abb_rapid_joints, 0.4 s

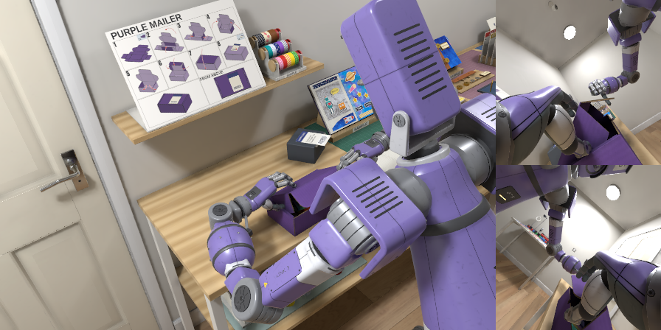R joints 45 48 -19 109 125 -70 -78, 396 -103 933, 4 67 -74, -14 74 66, 62, tips 15 8 125, 21 85 126, 4 86 125, -12 86 121. L joints 53 36 -23 87 128 -70 -82, 479 82 915, 5 -80 -60, -2 60 -80, 58, tips 14 -12 124, 21 -85 126, 4 -86 125, -13 -86 122. Torso joints 398. Base. Camera -370 639 1736, 73 -38 -56, -53 -84 -12
T_ROB_R: MoveAbsJ [44.5,48.3,-18.7,109.2,124.7,-69.9,-78.2], vmax, fine, tool0;
T_ROB_R: g_MoveTo 62.2;
T_ROB_R: Set_thumb [14.6,8.3,124.6];
T_ROB_R: Set_index [20.9,85.4,125.5];
T_ROB_R: Set_middle [4.4,85.5,125.2];
T_ROB_R: Set_ring [-12.2,85.6,121.5];
T_ROB_L: MoveAbsJ [52.7,36.0,-22.9,87.4,128.4,-70.3,-82.5], vmax, fine, tool0;
T_ROB_L: g_MoveTo 58.2;
T_ROB_L: Set_thumb [14.4,-11.9,124.5];
T_ROB_L: Set_index [20.9,-84.8,125.5];
T_ROB_L: Set_middle [4.0,-85.5,125.4];
T_ROB_L: Set_ring [-12.5,-86.5,121.8];
Set_torso [397.6];
Set_base [0.0,0.0,0.0];

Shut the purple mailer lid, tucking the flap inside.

T_ROB_R: MoveAbsJ [47.5,47.7,-31.6,127.3,97.8,-48.1,-44.2], vmax, fine, tool0;
T_ROB_R: g_MoveTo 62.9;
T_ROB_R: Set_thumb [14.7,7.7,124.6];
T_ROB_R: Set_middle [4.4,85.9,125.2];
T_ROB_R: Set_ring [-12.2,86.2,121.5];
T_ROB_L: MoveAbsJ [52.6,35.8,-23.2,86.8,128.3,-70.5,-82.7], vmax, fine, tool0;
T_ROB_L: g_MoveTo 72.9;
T_ROB_L: Set_thumb [17.2,5.1,123.7];
T_ROB_L: Set_index [21.7,-81.5,125.7];
T_ROB_L: Set_middle [4.0,-84.8,125.3];
T_ROB_L: Set_ring [-12.5,-86.6,121.8];
Set_base [0.1,0.1,0.0];
